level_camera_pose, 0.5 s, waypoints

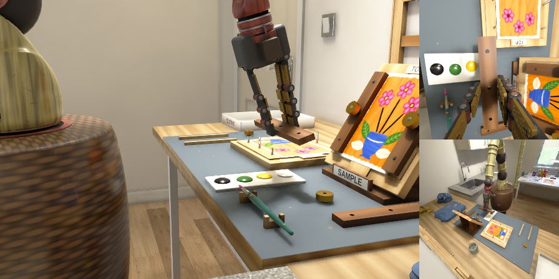R 135 131 770, 27 96 11, 91 -29 28, 31. Base. Camera 270, 0 21 98, 100 1 0
R534533442527596511591471528031 B500500500

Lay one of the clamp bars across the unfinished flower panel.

R531538489506600505595493531000
